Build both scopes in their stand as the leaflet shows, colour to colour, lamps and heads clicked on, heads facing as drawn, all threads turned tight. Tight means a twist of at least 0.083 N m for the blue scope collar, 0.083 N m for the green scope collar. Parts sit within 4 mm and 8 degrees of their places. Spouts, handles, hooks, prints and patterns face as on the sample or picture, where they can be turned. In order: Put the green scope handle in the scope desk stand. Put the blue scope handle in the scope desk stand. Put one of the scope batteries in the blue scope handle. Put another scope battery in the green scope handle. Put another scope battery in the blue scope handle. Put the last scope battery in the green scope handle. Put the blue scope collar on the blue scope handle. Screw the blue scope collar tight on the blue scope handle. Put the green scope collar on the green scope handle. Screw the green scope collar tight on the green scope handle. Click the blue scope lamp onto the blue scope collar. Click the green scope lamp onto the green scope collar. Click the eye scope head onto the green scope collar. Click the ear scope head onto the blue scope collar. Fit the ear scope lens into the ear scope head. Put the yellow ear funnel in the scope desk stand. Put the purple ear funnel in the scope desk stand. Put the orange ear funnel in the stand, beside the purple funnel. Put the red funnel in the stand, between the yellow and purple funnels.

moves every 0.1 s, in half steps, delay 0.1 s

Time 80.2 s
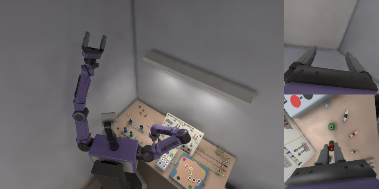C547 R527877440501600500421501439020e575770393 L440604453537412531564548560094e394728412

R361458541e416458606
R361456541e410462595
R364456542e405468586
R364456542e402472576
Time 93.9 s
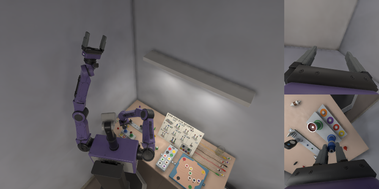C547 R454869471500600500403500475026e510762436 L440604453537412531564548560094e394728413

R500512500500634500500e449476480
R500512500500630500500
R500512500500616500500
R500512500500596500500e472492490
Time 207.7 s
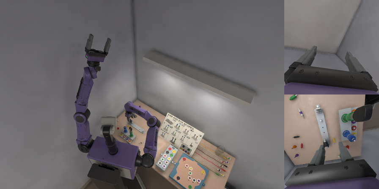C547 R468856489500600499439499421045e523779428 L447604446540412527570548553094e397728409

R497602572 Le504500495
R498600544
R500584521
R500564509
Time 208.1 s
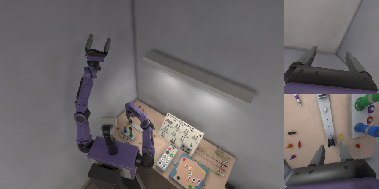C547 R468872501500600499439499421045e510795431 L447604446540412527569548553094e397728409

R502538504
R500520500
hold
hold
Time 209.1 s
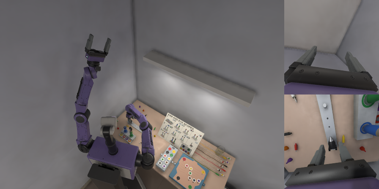C547 R468879501500600500439500421045e508801431 L447604446540412527570548553094e397728409

R501544497
R502548499
R500542500
R500530500
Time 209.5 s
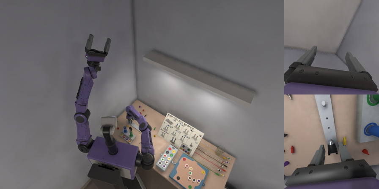C547 R468885501500600500439500421045e506804431 L447604446540412527570548553094e397728409

hold
R500508500
R500502500
hold
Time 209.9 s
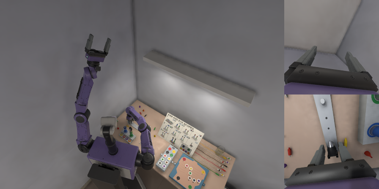C547 R468888501500600500439500421045e504807430 L447604446540412527570548553094e397728409

hold
R500500500500500500460
R500500500500500500460
R500500500500500500460
R500500500500500500490
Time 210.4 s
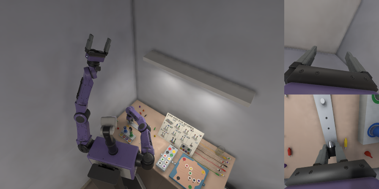C547 R468888501500600500439500421026e504807430 L447604446540412527570548553094e397728409

R500500500500500500490
R500500500500500500490
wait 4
R500476500
R498450496
R492416480e548432506
R481396456e562410501
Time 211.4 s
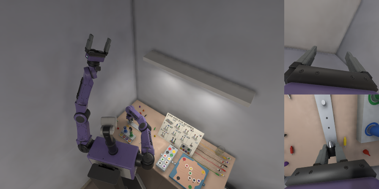C547 R468884501500600500439500421026e506805431 L447604446540412527570548553094e397728409

R470388430500500500500e565398495
R462392411
R456400399
R454406395
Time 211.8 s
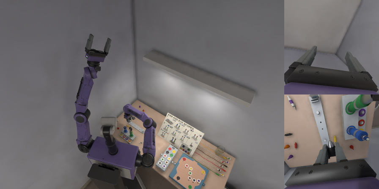C547 R463866490500600501439501421026e515789430 L447604445540412527570548553094e397728409

R457418401e524420476
R462432411e516436478
R472458434
R481482456
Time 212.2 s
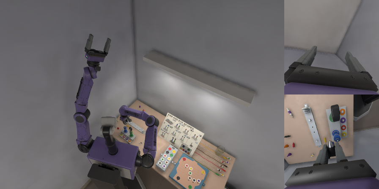C547 R456853474500600501439501421026e520773426 L447604445540412527570548553094e397728409

R490498476
hold
hold
hold
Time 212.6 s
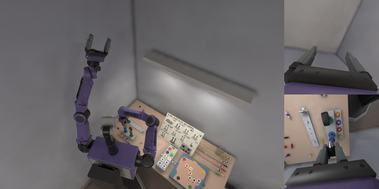C547 R454852471500600500439500421026e520772426 L447604446540412527570548553094e397728409

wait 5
R499504498
R499510498
R499516498
R500518500
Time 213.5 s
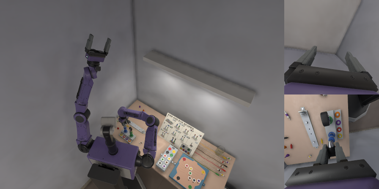C547 R454853471500600500439500421026e520772426 L447604445540412527570548553094e397728409

R500520500
R500520500
R502518499
R502514499
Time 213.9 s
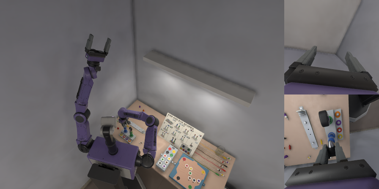C547 R454857471500600500439500421026e520774426 L447604446540412527570548553094e397728409

hold
R500504500
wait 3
R500508500
R500514500
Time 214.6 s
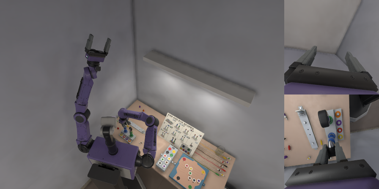C547 R454858471500600500439500421026e519774427 L447604445540412527570548553094e397728409

R502520499
R502524499
R502526499e503518505
R502530499
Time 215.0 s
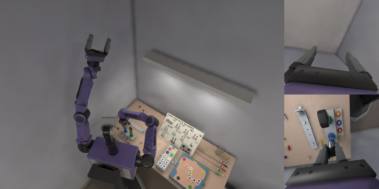C547 R454859471500600501439501421026e519775427 L447604445540412527570548553094e397728409

hold
hold
hold
hold
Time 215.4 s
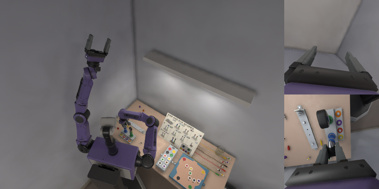C547 R454860471500600501439501421026e520776427 L447604444540412527570548553094e397728410

hold
hold
R503528501
R503532501
R503538501
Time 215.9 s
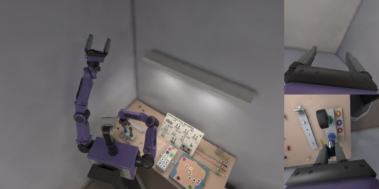C547 R454860471500600501439501421026e520776427 L447604445540412527570548553094e397728409

R504542500
hold
hold
hold
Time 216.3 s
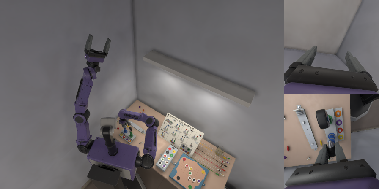C547 R454861471499600501439501421026e520776427 L447603443540412527570548553094e397728409

R503530501
R503516501
R500508500
R500500500
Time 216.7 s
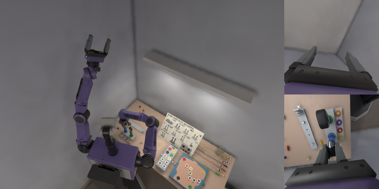C547 R454860471499600501439501421026e520776427 L447604444540412527570548553094e397728409

hold
hold
hold
R501500497500500500519
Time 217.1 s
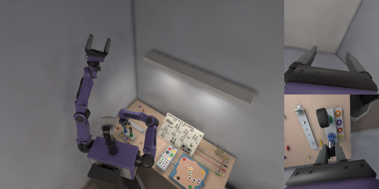C547 R454860471500600501439500421026e520776427 L447604446540412527570548553094e397729409

hold
hold
hold
hold
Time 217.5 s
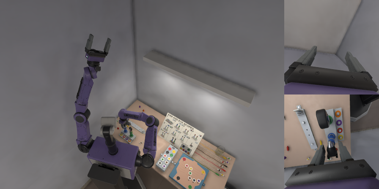C547 R454860471500600501439500421045e520775427 L447604445540412527570548553094e397728409

hold
R500478500499500498489
R501452502e505482493
R507420505500506500500e510466485
R515408508500514500500e515458481
R527432513500526500500e516464483
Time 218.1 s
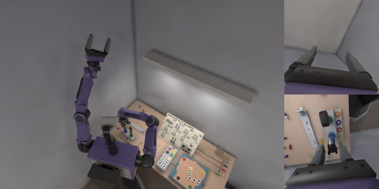C547 R454854471500600500439500421045e520773426 L447604446540412527570548553094e397728409

R537472519500538500500
R546510523498546501500
R549530524498548501500
R552538525500548500500
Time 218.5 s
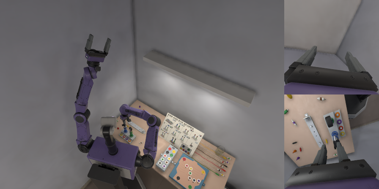C547 R460847473500600500425500434034e523768424 L447604445540412527570548553094e397728409

R551540523500548500500
R550540521500550500500e516512501
R551540519500550500500e516512501
R550542514500550500500e516510501
